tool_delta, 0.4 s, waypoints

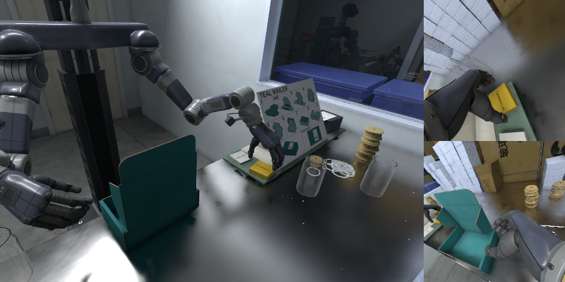R -273 364 381, 54 61 57, 72 1 -69, 42, tips 15 18 124, 21 75 125, 4 75 125, -13 76 121, -28 78 109. L 203 451 681, 7 99 8, -75 0 66, 86, tips 15 4 124, 21 -97 125, 4 -98 125, -12 -99 122, -27 -98 106. Base. Camera 1275, 2 49 87, 100 -5 0

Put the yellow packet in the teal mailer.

R500500500t500499500i500500500m500500500r500500500l500500500 L506500540500500497500i500500500m500500500r500500500 B500500500
